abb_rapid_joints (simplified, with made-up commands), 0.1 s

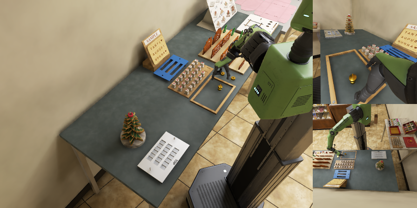R joints -60 49 38 70 72, -49 -533 65, 7 42 -90, 98 -18 0, 58, tips 16 -1 124, 14 100 125, 6 44 74, -10 40 66. Torso joints 890. Base. Camera 654 496 1159, -17 -63 -76, -97 25 1
MoveAbsJ [-59.7,49.1,37.7,70.0,71.6], v10, fine, tool0;
g_MoveTo 58.0;
Set_thumb [16.3,-1.3,123.8];
Set_index [13.8,99.8,124.7];
Set_middle [6.4,43.7,74.2];
Set_ring [-9.8,40.5,66.0];
Set_torso [889.7];
Set_base [0.0,0.0,0.0];

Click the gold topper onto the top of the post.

MoveAbsJ [-59.8,49.1,37.8,69.9,71.5], v10, fine, tool0;
g_MoveTo 70.0;
Set_thumb [16.0,-10.8,123.4];
Set_index [14.7,106.1,123.8];
Set_middle [6.5,43.7,73.7];
Set_ring [-9.8,40.3,65.3];
Set_base [-0.1,0.0,0.0];
